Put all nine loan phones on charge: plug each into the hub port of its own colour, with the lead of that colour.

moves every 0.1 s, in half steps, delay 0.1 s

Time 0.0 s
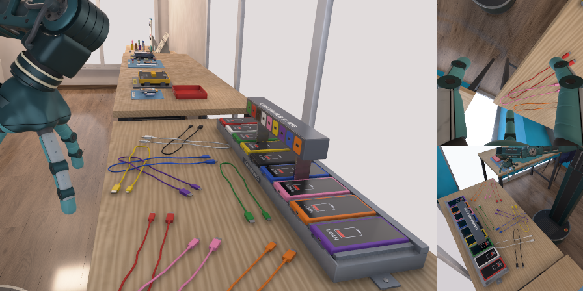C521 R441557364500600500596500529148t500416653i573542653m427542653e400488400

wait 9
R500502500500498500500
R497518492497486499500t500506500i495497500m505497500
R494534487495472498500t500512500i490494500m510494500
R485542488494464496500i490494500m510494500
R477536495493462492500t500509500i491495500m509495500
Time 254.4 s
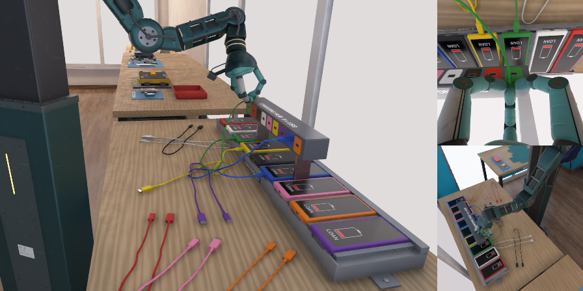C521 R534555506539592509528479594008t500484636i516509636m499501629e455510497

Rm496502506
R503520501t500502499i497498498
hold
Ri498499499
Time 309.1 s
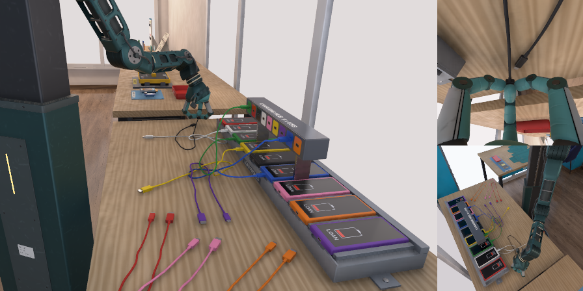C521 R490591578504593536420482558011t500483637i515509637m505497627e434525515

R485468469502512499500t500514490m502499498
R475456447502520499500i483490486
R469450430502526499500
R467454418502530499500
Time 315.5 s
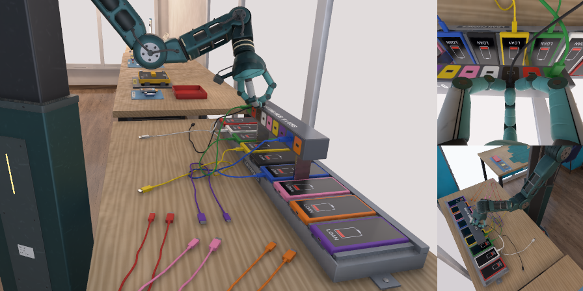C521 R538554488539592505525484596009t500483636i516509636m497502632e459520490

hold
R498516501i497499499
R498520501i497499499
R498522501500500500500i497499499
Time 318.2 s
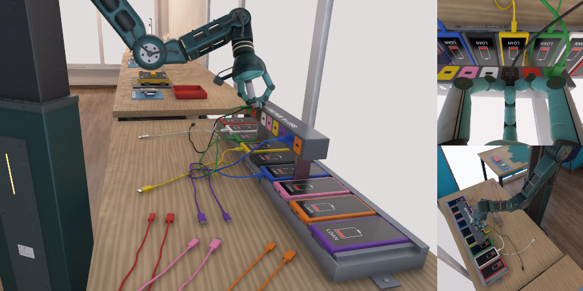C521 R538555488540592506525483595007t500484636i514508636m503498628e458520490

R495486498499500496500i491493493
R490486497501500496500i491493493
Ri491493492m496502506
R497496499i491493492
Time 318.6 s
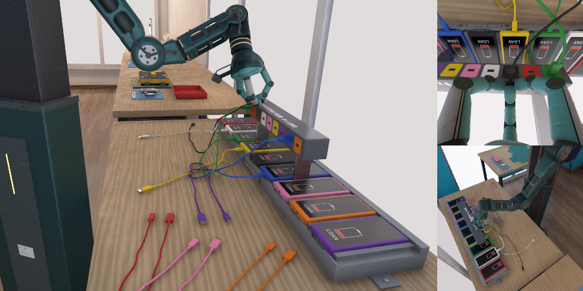C521 R537552487542591506524483595007t500484637i514508637m503498628e457521490

Ri492492492
Ri492492492
Ri492492491
Rt500507494i492492491m495502506
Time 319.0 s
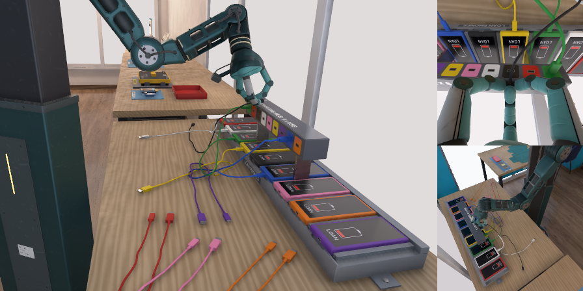C521 R537552487542591506524483595007t500484637i514508637m503498628e457521490

R491502499t500513490i485488485m501499502
R480504496500496500500t500519484i478484475m509495494
R470508493t500521482i476483472m511494492
R467512490501496502500t500522482i475482471m509494495
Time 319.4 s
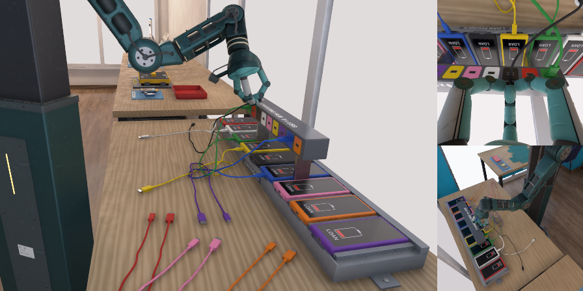C521 R534553487542591507523483596010t500486635i513508635m509495624e454523489

R470516492501496502500t501521484i476482474m502498502
R477524495499496504500t500520485i475483475m505497496
R487530498i475483475m503498497
R496532499499500503500i475483474m504498494
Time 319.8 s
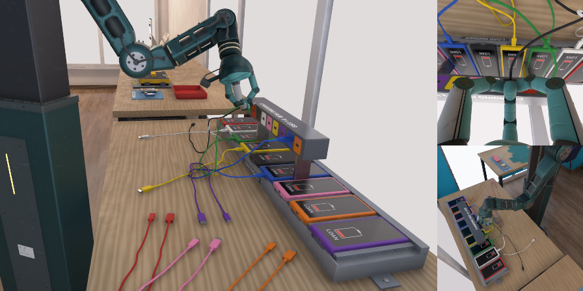C521 R529558485539592507521483596014t500487635i514508635m515491620e449526488

R500530500i475483474m501499498
R500530500501500502500i475483474m500500501
R498522501501500502500i475483474
Ri475483474
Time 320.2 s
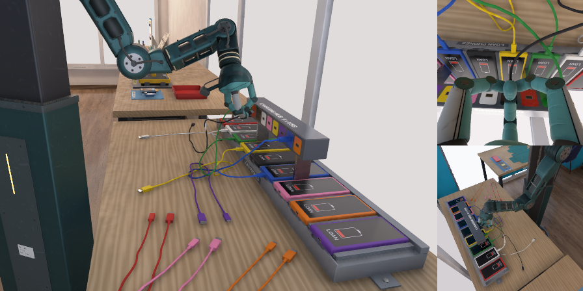C521 R529564485538592507521484596015t500487635i514508635m516491619e448527488

Ri475483474m500500499
Ri475483474m500500499
Ri475483474
Ri475483474
R502506499501500496500t500519485i475483474m500500501
R504516499505502483500i475483474
R506528498508504470500i475483474
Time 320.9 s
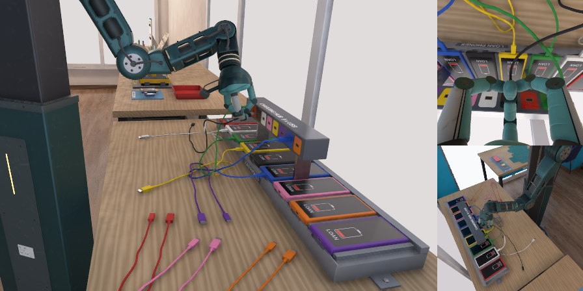C521 R529565485540591508521483596015t500486635i513508635m516491619e446528487

R508538499511504458500i475483474
R509540501512504456500i475483474m500500499
R509536501511504460500i475483474
R511526502507504470500i475483474
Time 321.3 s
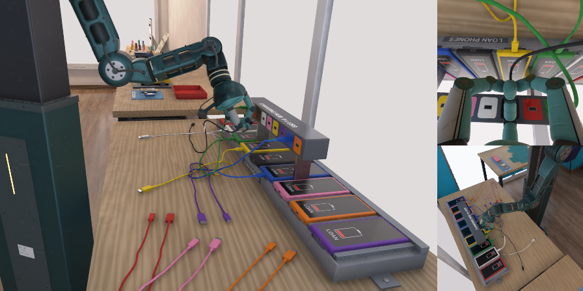C521 R532571486565575513517470594015t500486635i513508635m516491619e432533485

R518514502503502484500i474483474
R518502504i474483474m500500501
R511494502i474483474
R503492501i474483474
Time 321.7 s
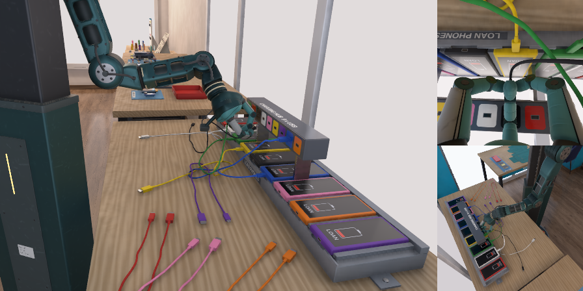C521 R535574486572568513515466593015t500486635i513508635m516491619e431533485

R497490499i474483474
R497488499i474483473m500500499
R500488500i474483473
R503486501i474483472
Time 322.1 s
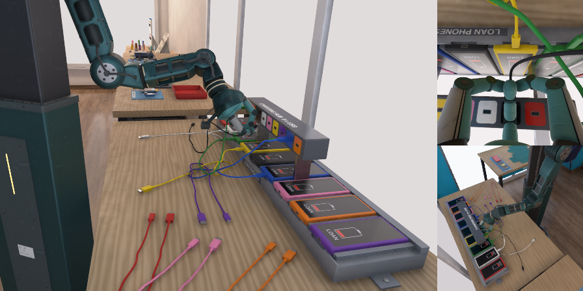C521 R535572486572569513515466593015t500486635i514508636m516491619e431533485

R503486501i474483472
R497488499i474483472m500500501
R486498496t500521484i473484475m501500501
R481498494500500500500
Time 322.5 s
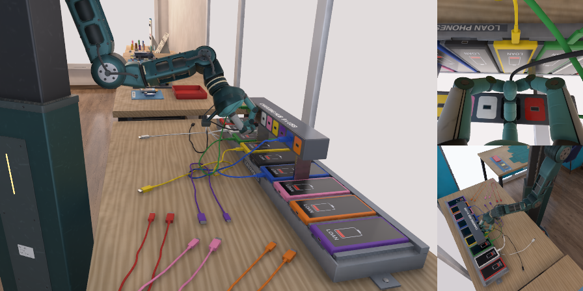C521 R534570486572568513515466593016t500486635i514508636m516491618e430533484

R477492493501500502500
R479486495499500509500t500521483i472484473m501500499
R487482498495500521500
R498474501493500530500
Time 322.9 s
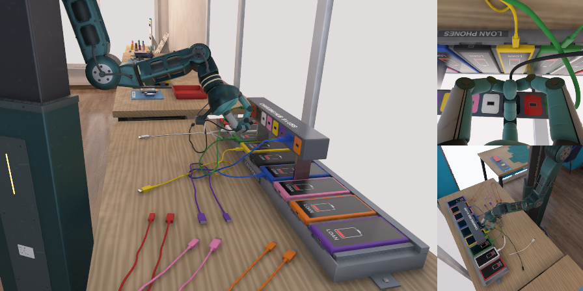C521 R530568485569571513516467593016t500488635i514508637m517490619e431533484

R501470502493502534500
R500474500494502532500
R500480500495500523500
R500488500496500514500t500519486i470483471m500500501
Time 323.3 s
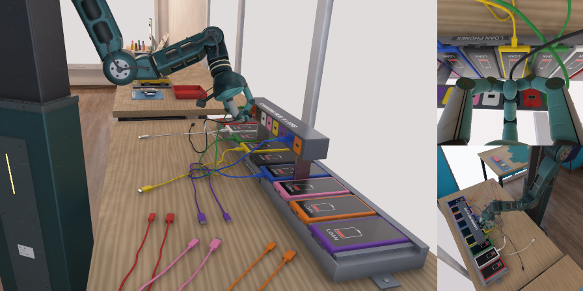C521 R530563485551585509523476594016t500489634i515509638m517490618e443529486

hold
hold
Ri470483469
hold
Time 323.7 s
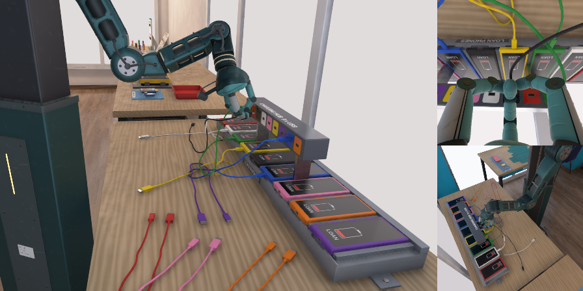C521 R529562485548587508524478595016t500489635i515509638m517490619e444529487

R500500500504500501500
R502500499510498505500
R506500500515498507500
R508500499518498509500
R508500499515498505500
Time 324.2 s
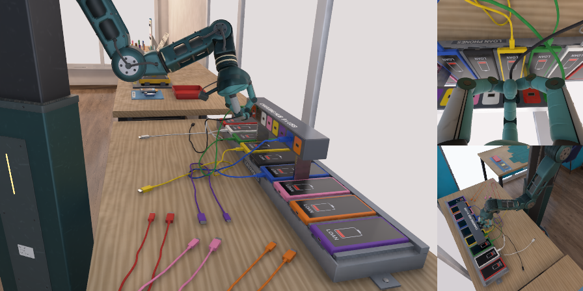C521 R530562485545588515524472593016t500489635i515509638m517490619e447527485

R507500502
R508500504503500501500
hold
R503500501
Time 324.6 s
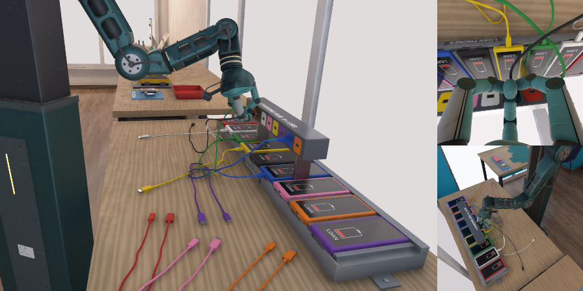C521 R532563486543588520524467591016t500489635i515509638m517490619e449526485

R503500501
R504500501t500518487i469483468
R504500501
hold
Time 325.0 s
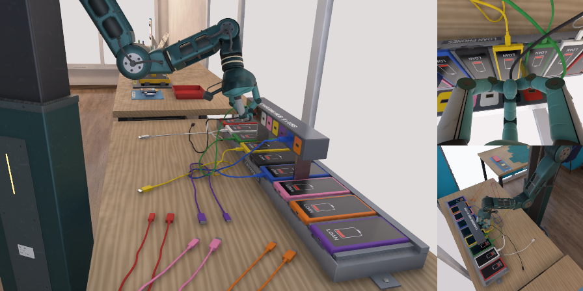C521 R532563486542588520525467591016t500489635i515509638m517490619e449526485

R504498501
R506500500
R507500502
Ri469483467m500500499
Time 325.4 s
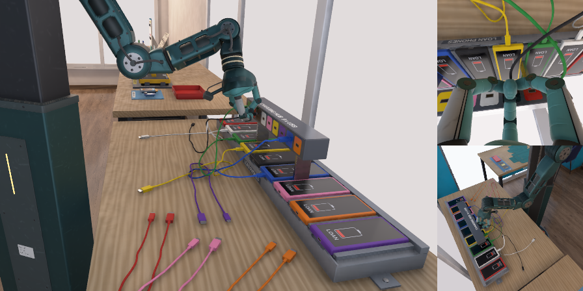C521 R532563486542588520525468591016t500489635i515509638m517490619e450526485

hold
hold
R502502499501504504500
R497506497503508508500
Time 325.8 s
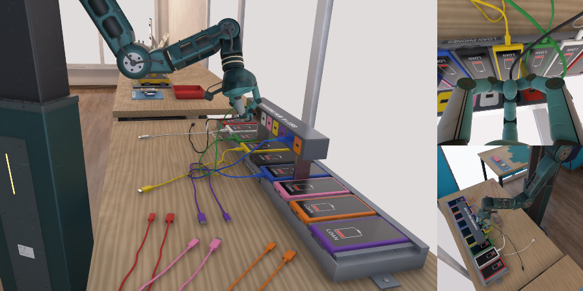C521 R532563486542589520526467591016t500489635i515509638m517490618e450526485

R497506497i469484467m500500501
Ri469484467
R500500500i469484467
R503500501i469484467
